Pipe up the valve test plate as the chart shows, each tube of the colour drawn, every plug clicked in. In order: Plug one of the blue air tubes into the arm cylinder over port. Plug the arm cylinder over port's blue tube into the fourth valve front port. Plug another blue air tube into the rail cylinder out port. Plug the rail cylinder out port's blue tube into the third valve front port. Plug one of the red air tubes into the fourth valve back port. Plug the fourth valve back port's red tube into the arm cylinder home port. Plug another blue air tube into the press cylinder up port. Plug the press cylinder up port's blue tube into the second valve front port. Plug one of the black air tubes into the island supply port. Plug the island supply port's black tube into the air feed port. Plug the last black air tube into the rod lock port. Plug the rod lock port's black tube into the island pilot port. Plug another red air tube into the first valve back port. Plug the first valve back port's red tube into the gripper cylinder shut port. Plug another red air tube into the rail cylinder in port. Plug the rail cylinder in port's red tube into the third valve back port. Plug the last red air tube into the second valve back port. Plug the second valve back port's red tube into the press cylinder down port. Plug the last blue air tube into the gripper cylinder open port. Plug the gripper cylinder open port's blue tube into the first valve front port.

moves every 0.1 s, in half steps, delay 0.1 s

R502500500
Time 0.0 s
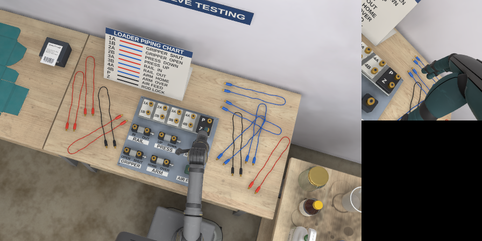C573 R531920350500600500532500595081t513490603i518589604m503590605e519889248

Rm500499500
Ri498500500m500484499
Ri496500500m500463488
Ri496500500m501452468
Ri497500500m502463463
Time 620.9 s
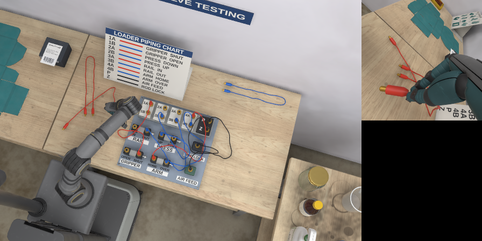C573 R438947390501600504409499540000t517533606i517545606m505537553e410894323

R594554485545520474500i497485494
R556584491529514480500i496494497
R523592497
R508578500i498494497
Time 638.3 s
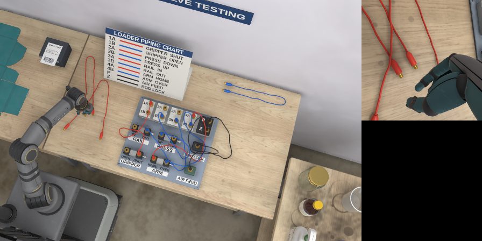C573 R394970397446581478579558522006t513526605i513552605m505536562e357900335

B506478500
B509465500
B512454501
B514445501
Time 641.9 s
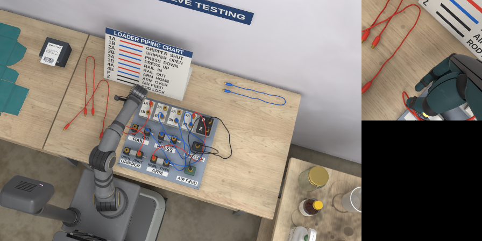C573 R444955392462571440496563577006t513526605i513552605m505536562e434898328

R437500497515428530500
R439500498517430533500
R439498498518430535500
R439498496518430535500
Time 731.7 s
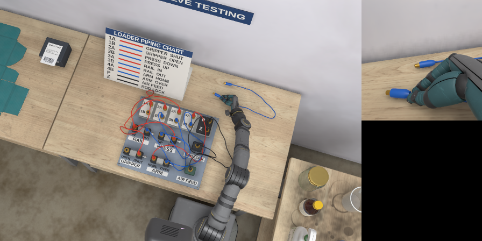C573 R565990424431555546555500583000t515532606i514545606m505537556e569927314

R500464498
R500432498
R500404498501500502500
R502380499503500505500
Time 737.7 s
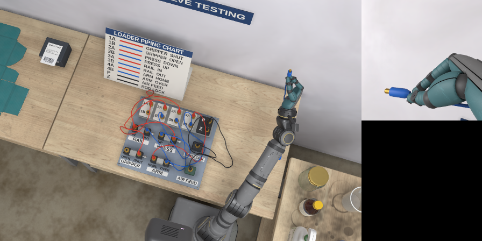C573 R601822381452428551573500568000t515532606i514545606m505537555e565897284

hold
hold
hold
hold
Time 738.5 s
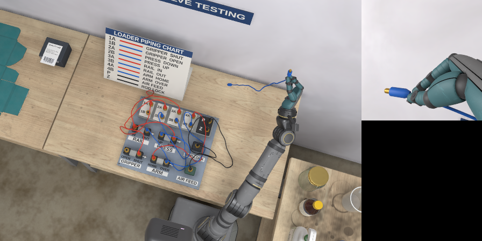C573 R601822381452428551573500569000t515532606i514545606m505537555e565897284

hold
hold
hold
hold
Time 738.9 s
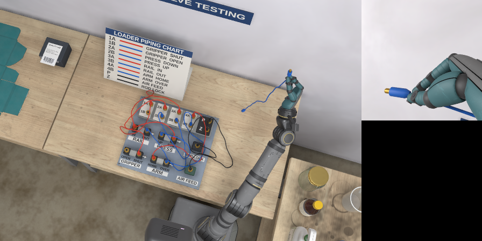C573 R601822381452428551573500569000t515532606i514545606m505537555e565897284

hold
hold
hold
hold
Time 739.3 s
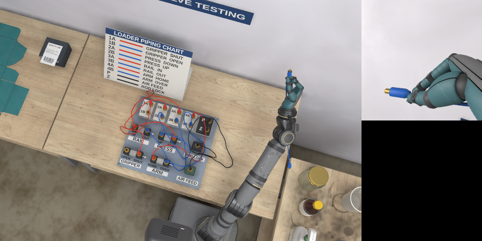C573 R601822381452428551573500568000t515532606i514545606m505537555e565897284

hold
hold
hold
hold
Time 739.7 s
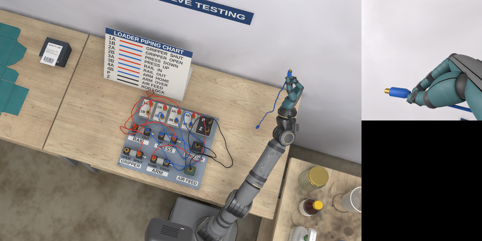C573 R601822381452428551573500569000t515532606i514545606m505537555e565897284

hold
hold
hold
B500501500
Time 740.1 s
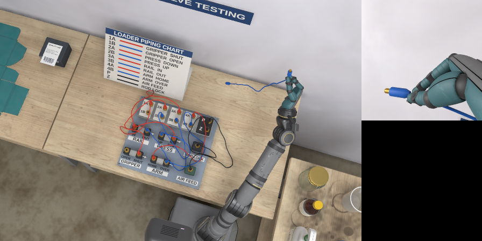C573 R601822381452428551573500569000t515532606i514545606m505537555e565897284

B499506500
B497513500
B495521500
B493528500
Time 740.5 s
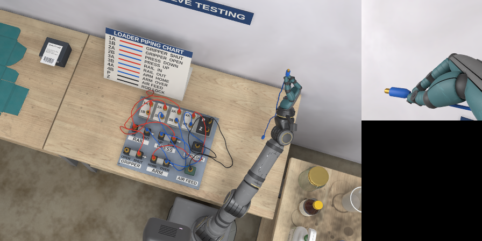C573 R598823381453428551573500569000t515532606i514545606m505537555e563897284

B492535500
Ri502491497 B490542500
Rt498508497i501493497 B489548500
Rm500500501 B487553500
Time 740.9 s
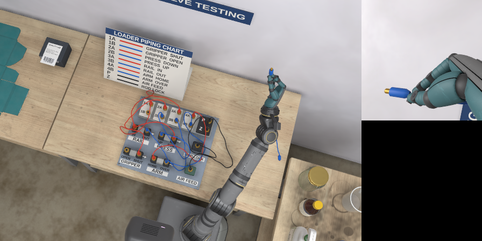C573 R583823383453428551573500569000t515532606i514544606m505537555e549897285

Rt498509497 B486558500
B485563500
Rm500500501 B485567500
B484570500
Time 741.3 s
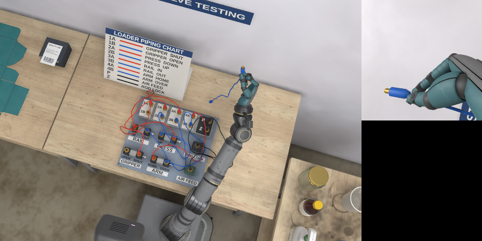C573 R559822384452428551573500569000t515531606i514543605m505537556e526897287

B483573500
B482575500
B482577500
B482577501
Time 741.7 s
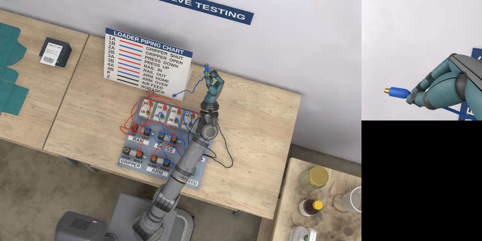C573 R528822387452428551573500569000t515531606i514543605m505537557e497897289

B482577501
B482576500
B483575500
B483572500
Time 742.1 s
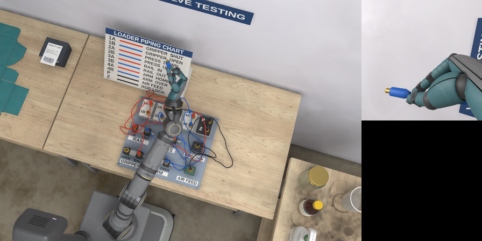C573 R497822389452428551573500569000t515531606i514543605m505537557e465897292

B484569500
B485566500
B486562500
B487556500
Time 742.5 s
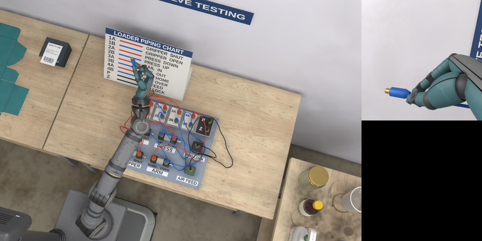C573 R469822392452428551573500569000t515531606i514543605m505537557e436897294

B488551500
B489545500
B491539500
B493532500
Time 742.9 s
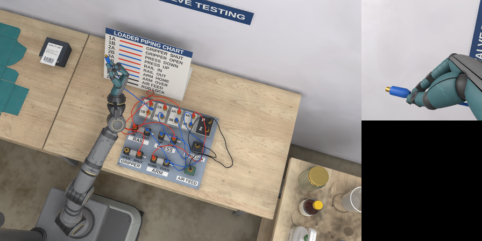C573 R450822393452428551573500569000t515531606i514543605m505537557e415897296

B494525500
B496518500
B497510500
hold
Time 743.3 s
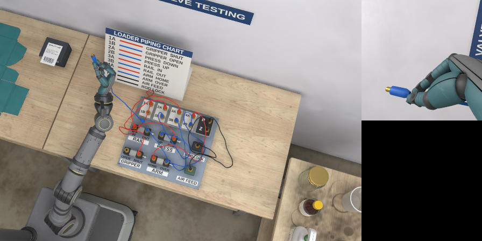C573 R438822394452428551573500569000t515531606i514543605m505537557e404897297

hold
hold
hold
hold
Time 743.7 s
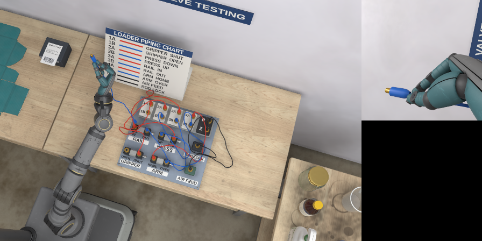C573 R439822394452428551573500569000t515531606i514543605m505537557e403897297

hold
hold
hold
hold
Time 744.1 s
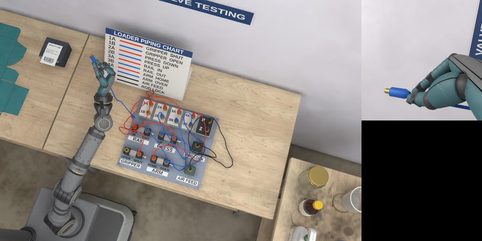C573 R438822394452428551573500569000t515531606i514543605m505537557e403897297

hold
hold
hold
hold
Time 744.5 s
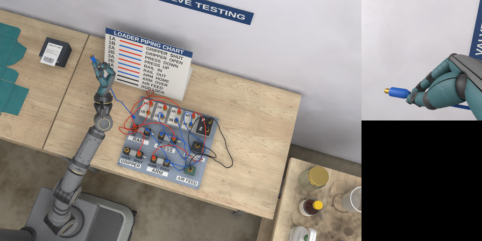C573 R438822394452428551573500569000t515531606i514544606m505537557e403897297

hold
hold
hold
hold
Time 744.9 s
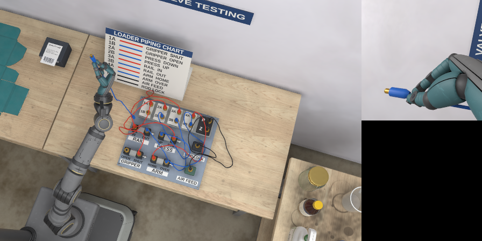C573 R438822394452428551573500569000t515531606i514544606m505537557e403897297

R486504515495506495500
R467510533490512491500
R443518556483518486500
R427526573479522485500
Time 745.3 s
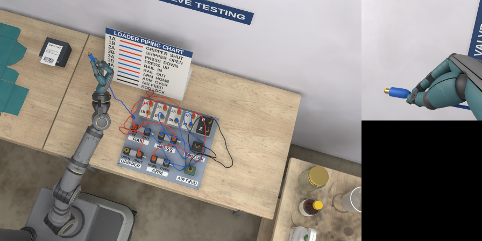C573 R437823396452430553574500567000t515531606i514544606m505537557e402897297

R420540586476526482500
R422552592474528481500
R445566592475528484500
R471574586477522486500
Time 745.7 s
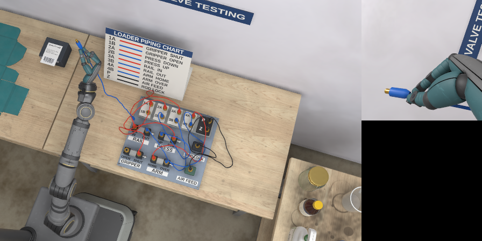C573 R423830411455444569584500555000t515531606i514544606m505537557e398897301

R492574566484514490500
R503564540
R504540517
R505520503502502500500
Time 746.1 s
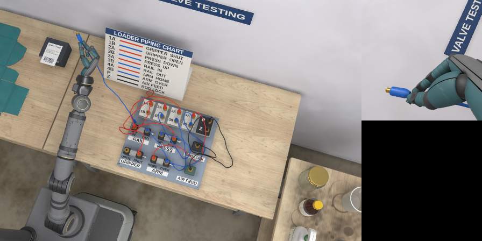C573 R421841421458453577588500548000t515531606i514544606m505537557e396899306

hold
hold
hold
hold
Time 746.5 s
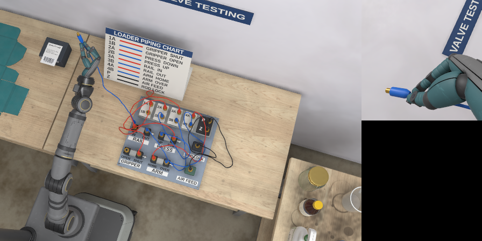C573 R422843422458452577588500547000t515531606i514544606m505537557e393899306

hold
hold
hold
hold
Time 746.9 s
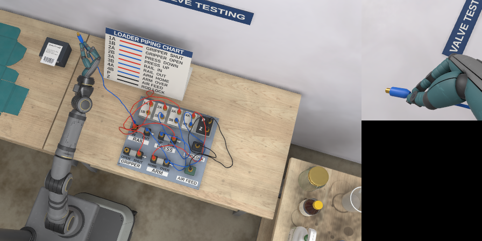C573 R422843422458452577588500547000t515531606i514544606m505537557e393899306

hold
hold
hold
hold
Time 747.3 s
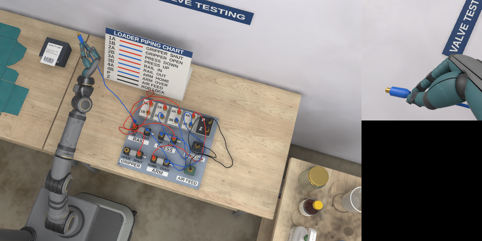C573 R422843422458452577588500547000t515531606i514544606m505537557e393899306

hold
hold
hold
hold
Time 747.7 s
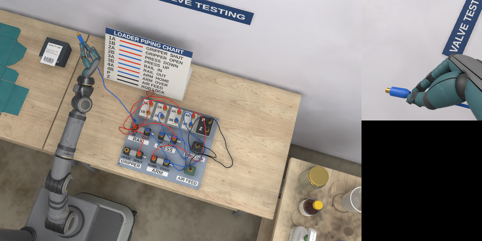C573 R422843422458452577588500547000t515531606i514544606m505537557e393899306

hold
hold
hold
hold
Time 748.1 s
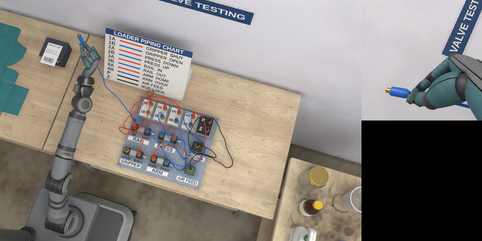C573 R422843422458452577588500547000t515531606i514544606m505537557e393899306

hold
hold
hold
hold
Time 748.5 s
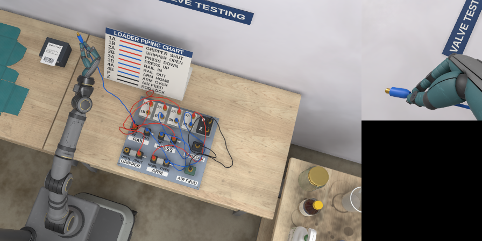C573 R422843422458452577588500547000t515531606i514544606m505537557e393899306

hold
hold
R503502495493498496500
R505500487487498493500
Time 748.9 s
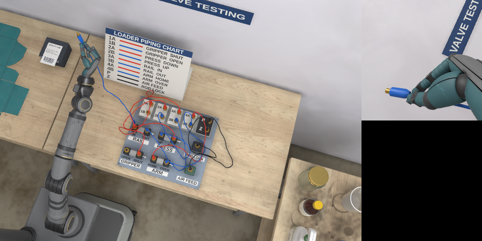C573 R422843422458452577588500547000t515531606i514544606m505537557e393899306

R507498481482498490500
R505500472475498484500
R504510458462496477500
R508522440445494470500
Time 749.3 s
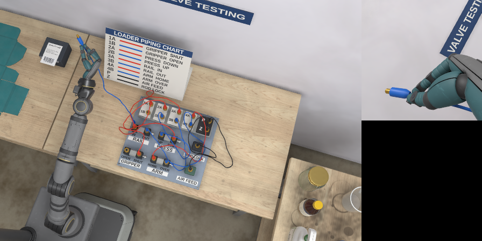C573 R422844419455460580587499549000t515531606i514544606m505537557e396898303

R512532423435492464500
R515542411427490460500
R513552404428486456500
R512558400429484454500t498510497i501493498
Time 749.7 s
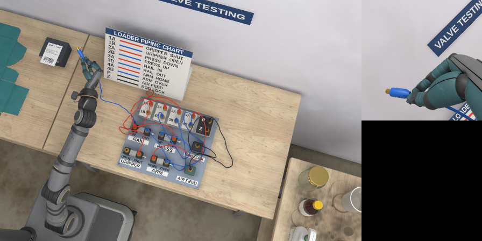C573 R423850407446501584584499554000t515531606i514544606m505537557e393894296

R508566397431480453500t498511497i501492497
R509570395432476451500i502491497m500500499
R508574397434472449500t499511497
R512574400439468446500
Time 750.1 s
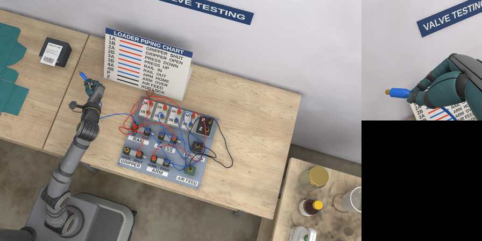C573 R424862390445546570578499562000t515532606i514545606m505537556e394893292

R515574403443464445500m500500499
R520572408448460444500
R525566411452456443500
R532560417456452442500
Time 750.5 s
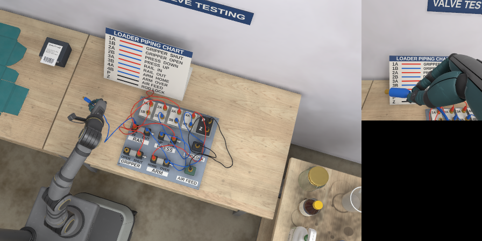C573 R426873375452576544567499574000t515532606i515545606m505537556e395892291

R537554422463448442500
R543550430468444443500
R549546440474440444500
R553542451482436448500
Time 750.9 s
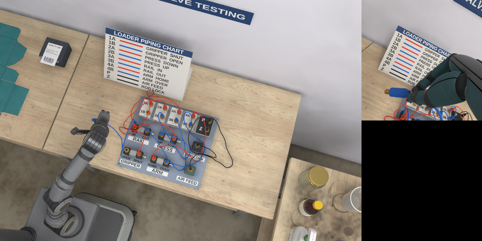C573 R434884360475596512540499592000t515532606i515545606m505537555e396892289

R556542464487432452500t498508497i500492497
R553544478494428455500m500500501
R549550491499424461500
R547564503502422466500
